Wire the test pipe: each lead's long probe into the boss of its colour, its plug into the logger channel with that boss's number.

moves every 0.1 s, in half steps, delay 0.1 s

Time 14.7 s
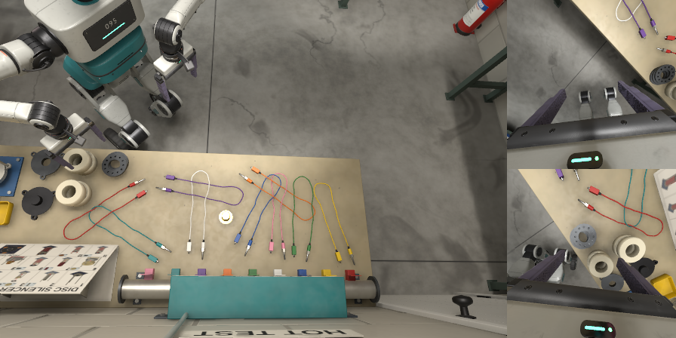C571 R379764352500600500436500423128e305697362 L458747412500600500437500423128e479691483

hold
R500496500 L500496500
R500484500e500484500 L500484500e500484500
R500468500e500466500 L500468500e500466500
R500456500e500456500 L500456500e500456500
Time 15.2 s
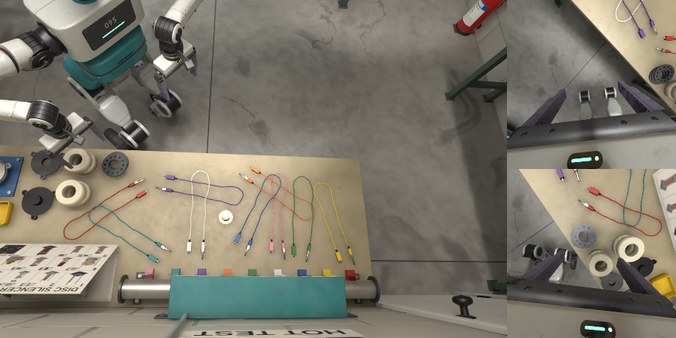C571 R379760352500600500436500423128e305693362 L458743412500600500437500423128e479687483

R500448500e501454502 L500448500e497454500
R500452500e501458502 L500452500e497458500
R500460500e500462500 L498460501e500462500
R500462500e500462500 L500462500e500462500
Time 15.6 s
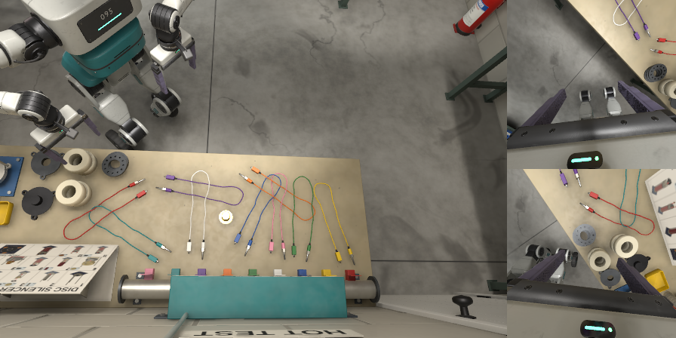C571 R379750352500600500436500423128e305684362 L458732412500600500437500423128e478678483

R500464500e500462500 L500464500e500462500
R500464500e500462500 L500464500e500464500
R500464500e500462500 L500464500e502464499
R500464500e499462498 L500464500e502462499
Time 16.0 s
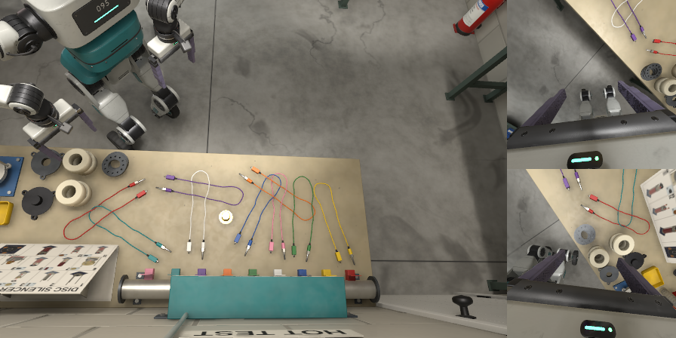C571 R379742352500600500436500423128e305675362 L458724412500600500437500423128e479670483

R500472500e500464497 L500472500e503462500
R500486500e499480498 L500486500
hold
hold
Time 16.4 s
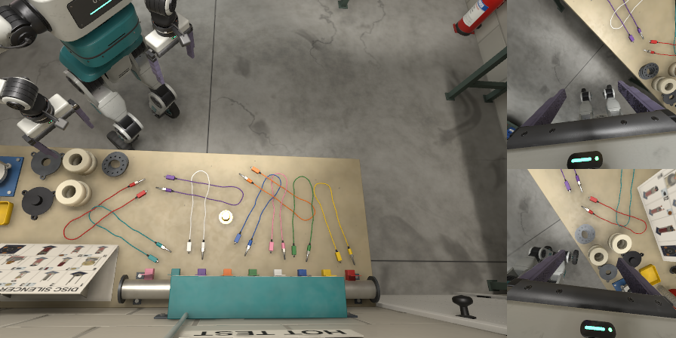C571 R379738352500600500436500423128e305671362 L458721412500600500437500423128e479665483

hold
hold
hold
L499500498
L493502501500498503500
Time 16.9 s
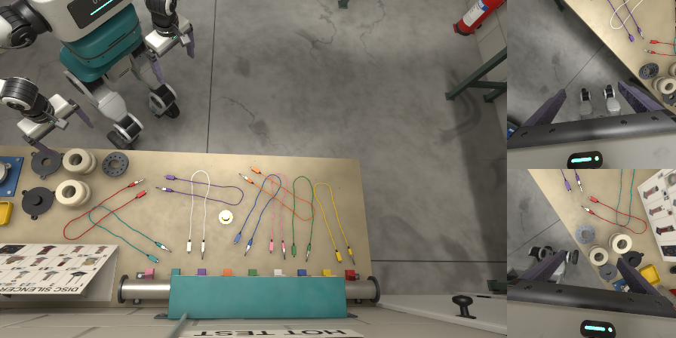C571 R379738352500600500436500423128e305671362 L458720412500600500437500423128e479665483

R500500500 L486506501499494508500
L476508501498492514500e505504504
L466510501499488518500e506502508
L457510503500484523500e507506509
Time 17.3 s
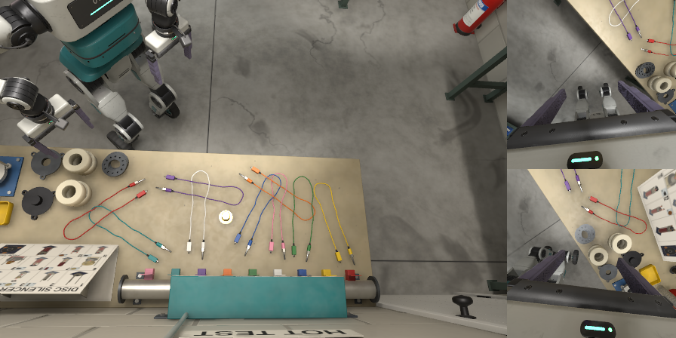C571 R379738352500600500436500423128e305671362 L455721413494600499440496420128e480666484

L450510504500482530500e511510511
L441506503501478534500e513512513
L433502502504472538500e514514515
L426494502506468544500e513514517
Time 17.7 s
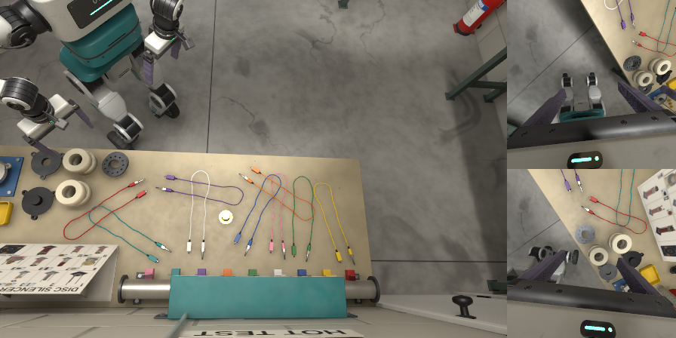C571 R379738352500600500436500423128e305670362 L444723413473596498454485413128e482667487

L422484500510462548500e516514521
L422474497514458555500e517516522
L423460492518454559500e517518525
L428446482523448563500e517522525
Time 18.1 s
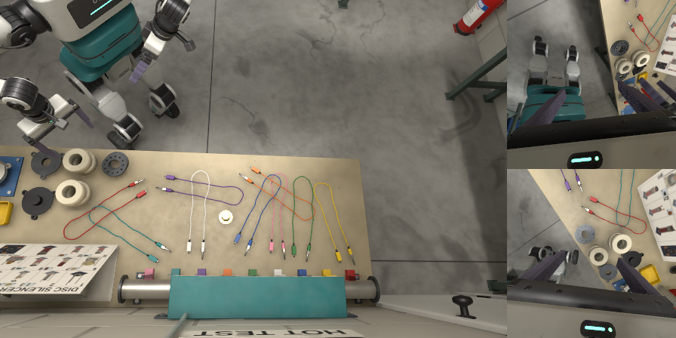C571 R379738352500600500436500423128e305670362 L426720413442581493487482403128e485670491

L438432472529444566500e516518528
L452418461535440571500e515516529
L471406449542436577500e513516530
L494398436545434581500e513516530
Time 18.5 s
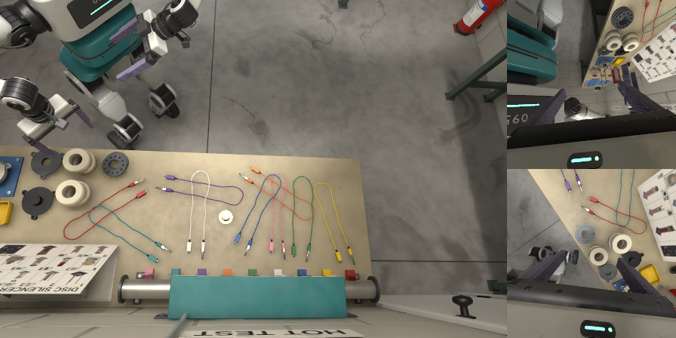C571 R379738352500600500436500423128e305670362 L413706407416548476533510406128e488674496

L519398427551432585500e512514531
L547406423556434588500e510512530
L570420423556436588500e509510531
L589438429556438588500e507506532
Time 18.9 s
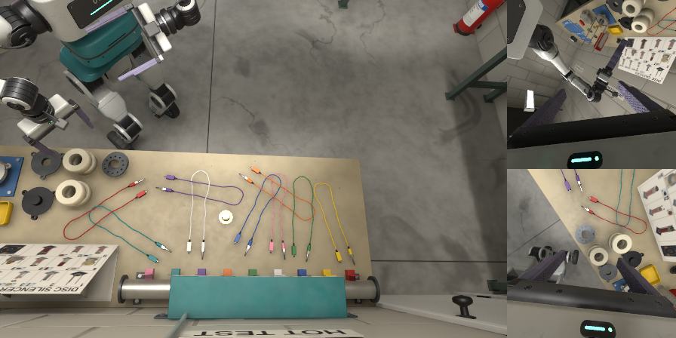C571 R379738352500600500436500423128e305670362 L416684392419510443547569445128e491676503

L602456439556440588500
L610476453553442588500
L615496469549442586500
L616512486547442583500
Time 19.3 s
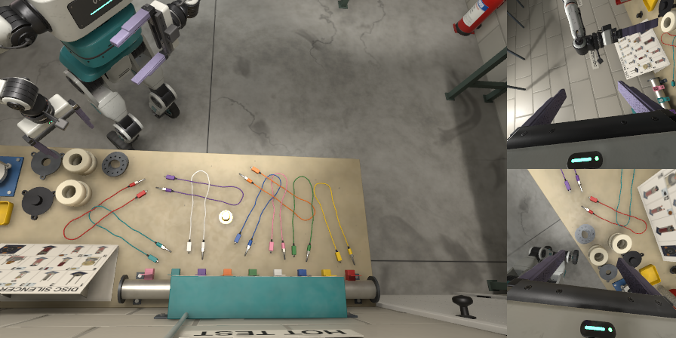C571 R379738352500600500436500423128e305671362 L437674378451498413501600497128e492676509

L611526503545444581500e500496530
L603536519542444577500e498490530
L595544535538444572500e498492530
L584552549536446569500
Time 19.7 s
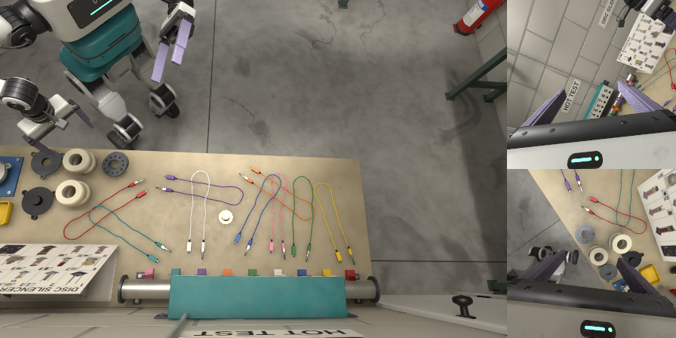C571 R379738352500600500436500423128e305671362 L462679378490513401439578516128e492675516

L572554563533446565500
L558556574531446559500
L547558583530448552500
L537556590530450548500
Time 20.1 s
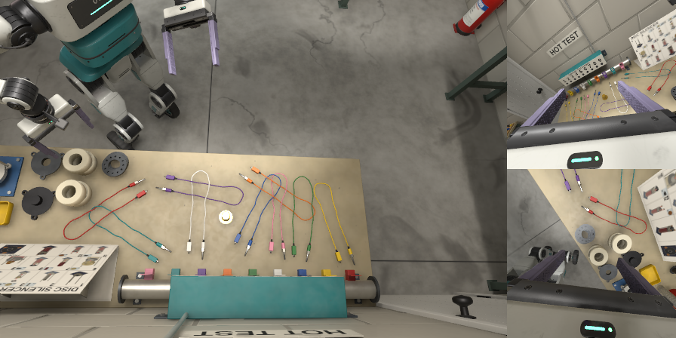C571 R379738352500600500436500423128e305671362 L479693394519543412405530494128e491674524

L525554594529452544500
L516550596528452539500e496498518
L511544595526454533500e497498515
L504538593525458529500e497498515
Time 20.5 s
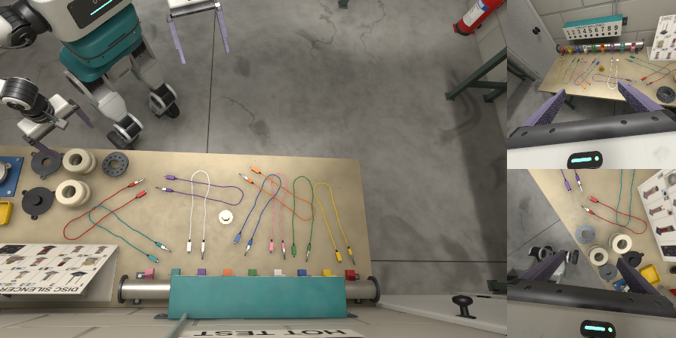C571 R379738352500600500436500423128e305671362 L484704415530567432407503462128e490673530

L501532590523462523500
L499528584522466518500
L496522576519470515500
L496516569518472514500
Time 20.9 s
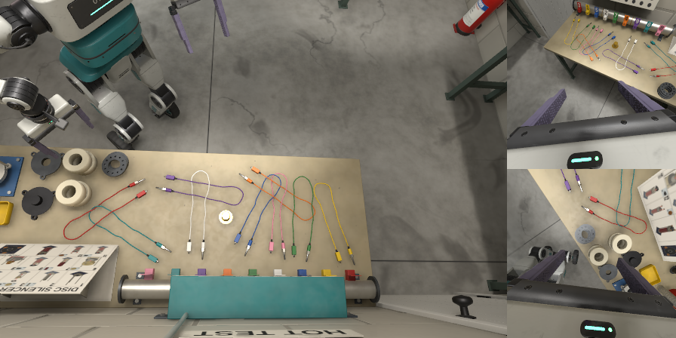C571 R379738352500600500436500423128e305671362 L484710432533581451420497440128e489673533

L497512561516476511500e501502507
L496510551513482507500
L495508539509486505500
L496504528508488504500
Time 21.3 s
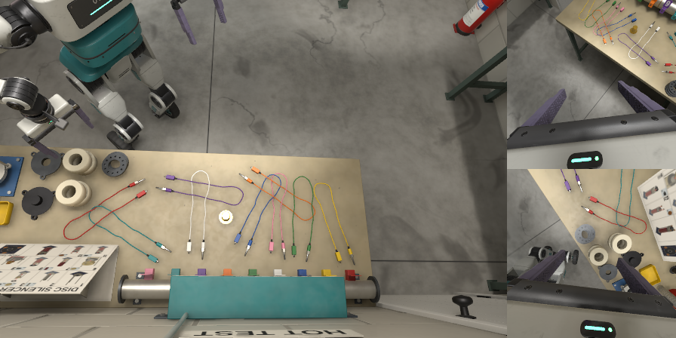C571 R379738352500600500436500423128e305670362 L483714447534589468433499426128e489673536

L499502518
L499502508503498500500
hold
hold
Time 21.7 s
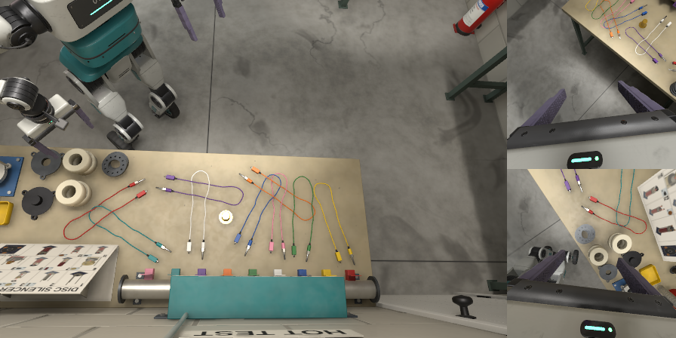C571 R379738352500600500436500423128e305671362 L483714451534590472436500423128e488672536

hold
R501500502
R505500506503504498500
R513500513507508492500
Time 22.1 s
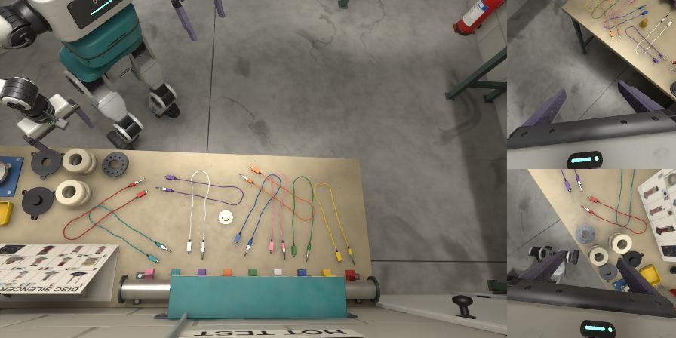C571 R380738352500600500436500424128e305670362 L483714451534590472436500423128e488672536

R520500520512514486500e490510503
R529498528517520482500e485510504
R539494538521526478500e484516502
R550488545528532474500e482520503
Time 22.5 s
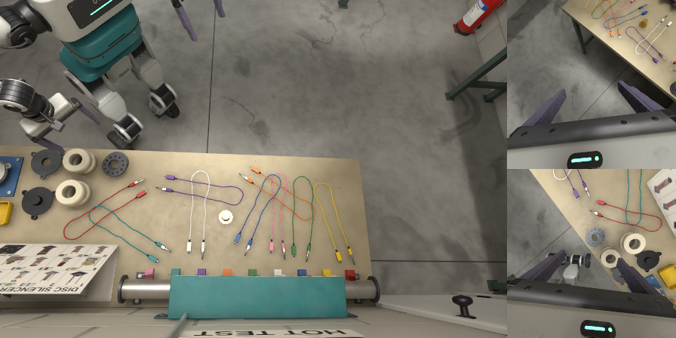C571 R386738359514598512426519436128e302673362 L483714451534590472436500423128e488672536

R559478550535538470500e478524504
R567464554544542468500e477530503
R576450555553546467500e480538500
R582432553560550466500e480542500
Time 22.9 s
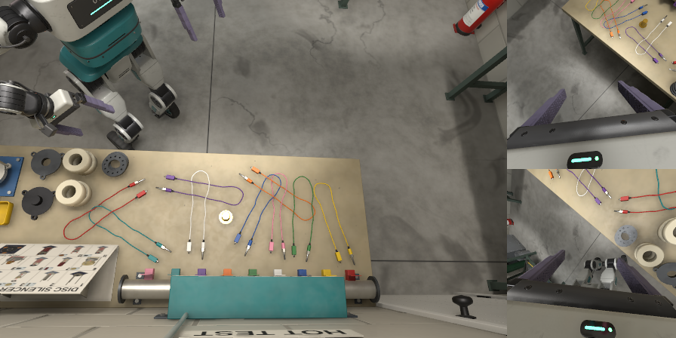C571 R399732369540587529419548467128e299677363 L483714451534590472436500423128e488672536

R584412549570552466500e483546501
R585392541581552467500e486550498
R580376529594552470500e492552496
R573362512604548475500e497560492
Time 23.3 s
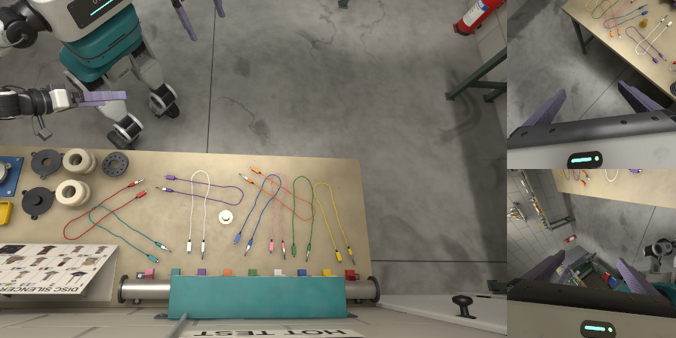C571 R417711378573551545433567533128e295686363 L483714451534590472436500423128e488672536

R562354495614542477500e503560488
R552356475622534481500e513560487
R544362456630526485500e522562483
R539380439638516492500e531558481
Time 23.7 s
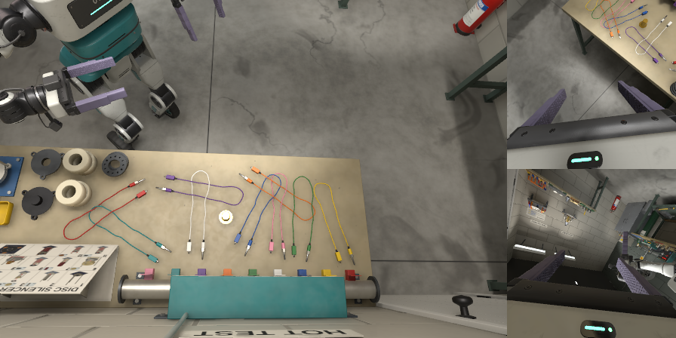C571 R431676373592491537463504593128e297701360 L483714451534590472436500423128e488672536

R538406432643506498500e540552479
R544436433645498504500e548548478
R553470441646492508500
R561500455643486515500
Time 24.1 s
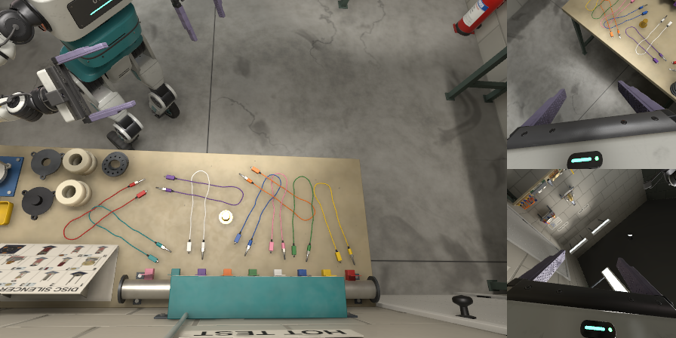C571 R440662359593465509465418545128e307711356 L483714451534590472436500423128e488672536

R567528476637482523500
R565546495626484529500
R555554508611490533500e557494481
R542556515595496535500e548480483
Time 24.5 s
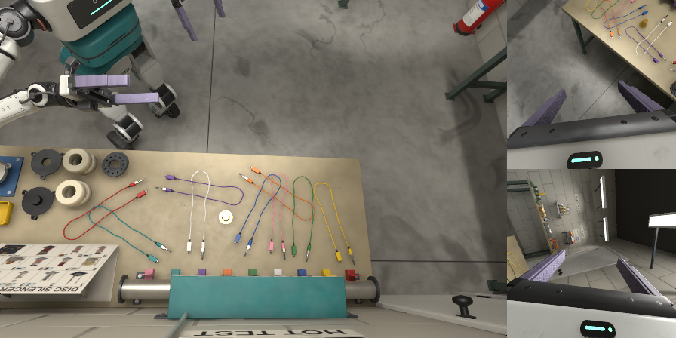C571 R453669356598481493479410461128e317712352 L483714451534590473436500423128e488672536

R530560522585500535500e543466487 L500500500
R519564528579506537500e536462487
R507568532572510540500e533454490
R496570534566514543500e531454491
